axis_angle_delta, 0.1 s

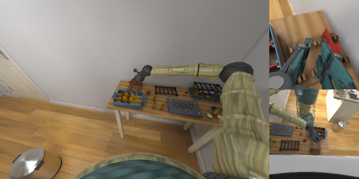R 868 -119 127, 53 38 -76, 57 -82 -1, 22. Camera 134 -13 648, 75 -11 -65, -15 -99 0

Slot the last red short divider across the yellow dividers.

position: 2.3 -1.4 -0.1; rotation: 0.05 -0.04 1.00 9.6; gripper: 2.5
